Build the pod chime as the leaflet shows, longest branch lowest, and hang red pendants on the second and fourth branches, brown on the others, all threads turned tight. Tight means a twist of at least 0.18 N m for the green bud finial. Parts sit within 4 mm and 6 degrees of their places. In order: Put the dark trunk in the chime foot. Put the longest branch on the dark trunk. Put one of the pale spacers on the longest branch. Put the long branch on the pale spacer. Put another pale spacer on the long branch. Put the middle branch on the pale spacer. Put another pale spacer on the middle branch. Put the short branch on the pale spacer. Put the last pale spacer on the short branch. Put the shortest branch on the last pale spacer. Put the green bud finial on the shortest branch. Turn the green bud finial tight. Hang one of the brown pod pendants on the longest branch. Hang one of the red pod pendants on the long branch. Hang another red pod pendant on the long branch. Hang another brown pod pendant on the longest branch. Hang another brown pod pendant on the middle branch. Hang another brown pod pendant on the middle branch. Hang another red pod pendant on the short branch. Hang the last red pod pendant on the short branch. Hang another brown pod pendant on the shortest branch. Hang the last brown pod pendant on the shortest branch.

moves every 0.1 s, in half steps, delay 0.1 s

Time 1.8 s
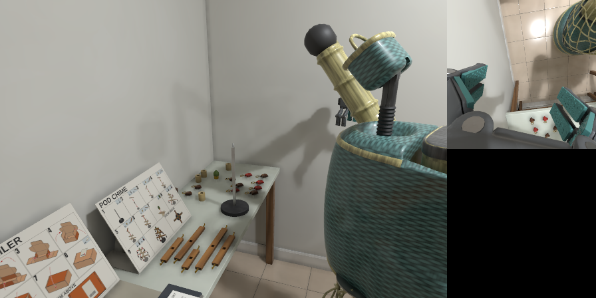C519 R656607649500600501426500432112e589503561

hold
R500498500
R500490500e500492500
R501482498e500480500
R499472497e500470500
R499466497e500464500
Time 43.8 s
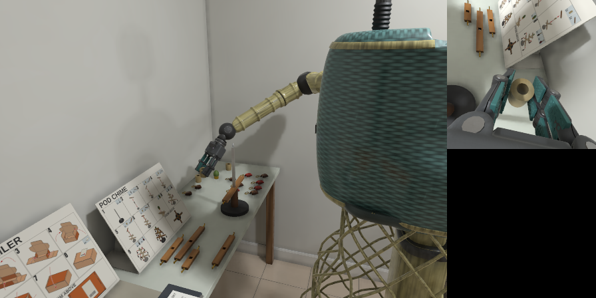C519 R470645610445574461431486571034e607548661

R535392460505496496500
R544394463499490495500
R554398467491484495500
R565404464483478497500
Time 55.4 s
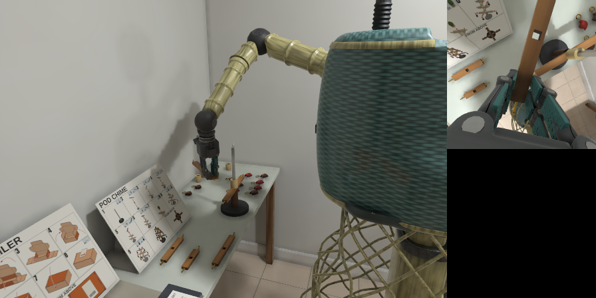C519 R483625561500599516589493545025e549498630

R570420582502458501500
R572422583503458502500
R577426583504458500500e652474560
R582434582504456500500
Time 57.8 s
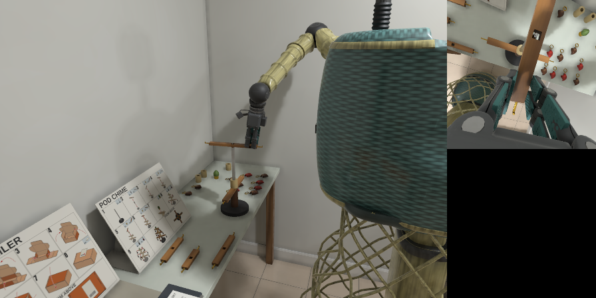C519 R527611590487598514535492593025e611499655

R500560500
R500574500
R500582500
R501582498e460548505
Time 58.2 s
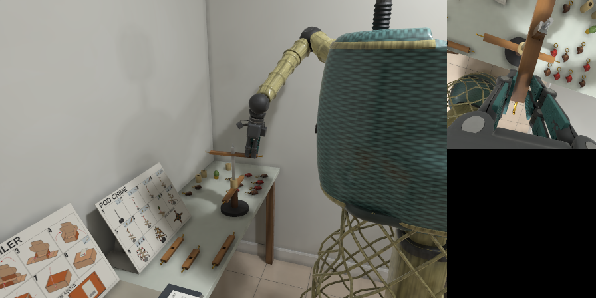C519 R527625590487598514534492594025e603505656

R501582498
R501580498
R500572500
R500558500
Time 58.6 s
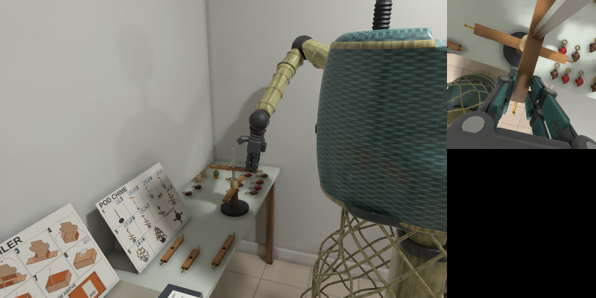C519 R527643590487598514534491594025e595515656

R500540500
R501526498
R501512498
hold
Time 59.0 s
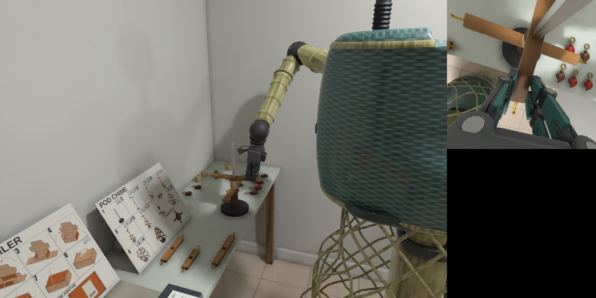C519 R527651590487598514534492594025e592519656

hold
hold
R498500499
R498500499500502500500
hold
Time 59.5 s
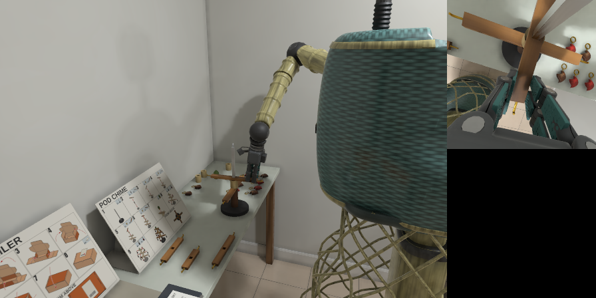C519 R527651590487598514535492593025e592520656

R499498497500502500500
hold
R501500498500502500514
hold
hold
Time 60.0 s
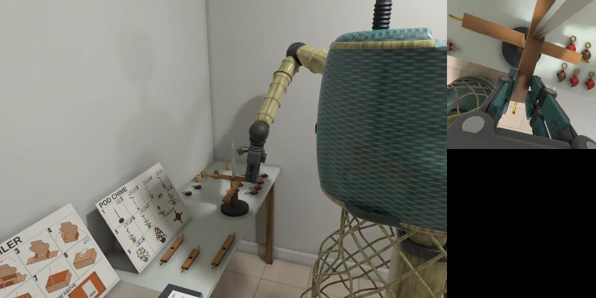C519 R527651590487598514536492593035e591520656

hold
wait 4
R499498497
hold
hold
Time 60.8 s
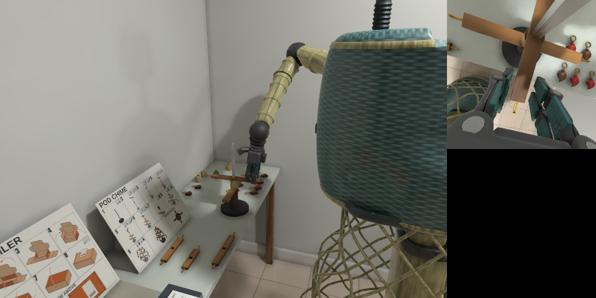C519 R527651590487598514536492593040e591520656

hold
R510476494
R520454493
R514458504500498504500
R499480522497498510500
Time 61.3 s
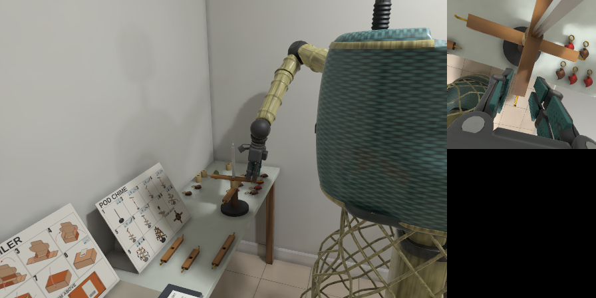C519 R529645589486598514536492593040e597516657

R481496553493500517500
R465506581490500525500
R453512602488498532500
R446516614488498537512
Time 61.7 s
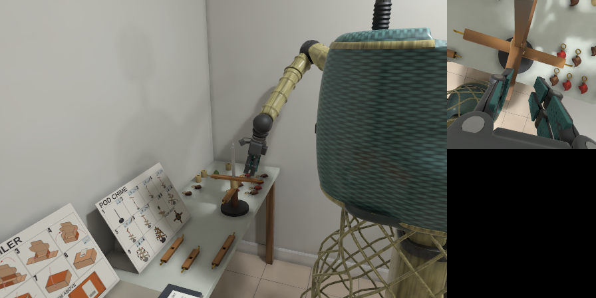C519 R524645602472596508536502593040e618520661

R443520619490498538500
R438524619492498537500
R435528617495500536500
R434530614499502534500
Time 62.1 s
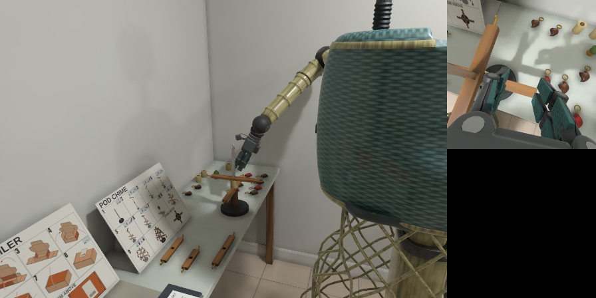C519 R511649627448585501531518593052e631529662

R432534611501504531500e489548503
R429540607506504526500e466548503
R425548593511506520500
R421552581517510514500e438566499
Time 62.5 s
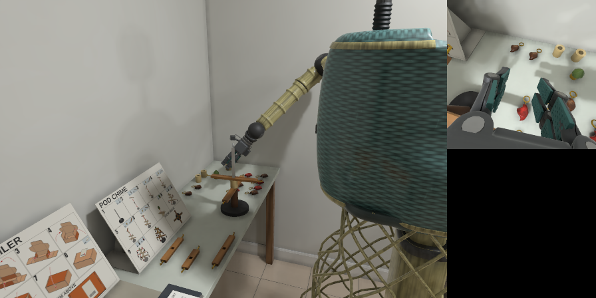C519 R497658651432574503529523593052e625538662

R415558580522516510500e420566495
R406560575526518508500e405572489
R409562570528518504500
R414554566525518505500
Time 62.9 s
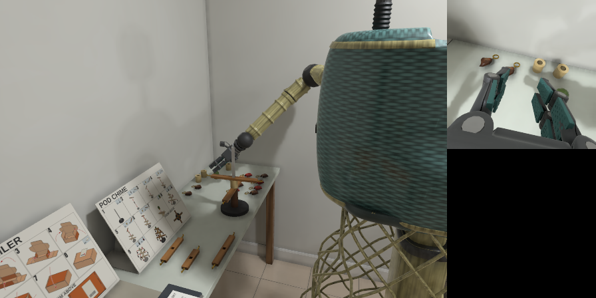C519 R479670667429567521537511592052e606552660

R430542554520516505500
R449530540514510504500
R470514520508506502500
R488504505
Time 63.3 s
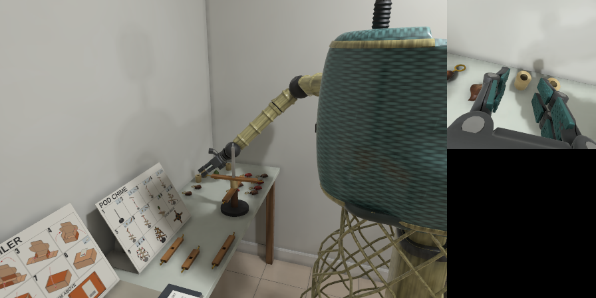C519 R465678679430562535545500589052e594561656

hold
hold
hold
hold
